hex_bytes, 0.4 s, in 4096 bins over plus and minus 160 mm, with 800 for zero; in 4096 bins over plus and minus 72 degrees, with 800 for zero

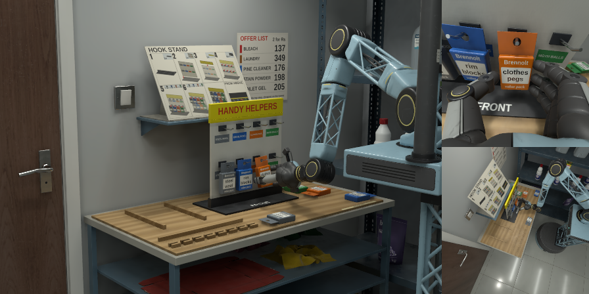R 178 549 2439, -61 25 75, 77 -4 64, 64, tips 0 -45 175, 30 42 178, 0 43 178, -30 43 178. Base. Camera 658, 0 17 98, 100 0 0

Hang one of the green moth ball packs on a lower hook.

8008008008008008008898007F0800800813800800800800800814800800800800
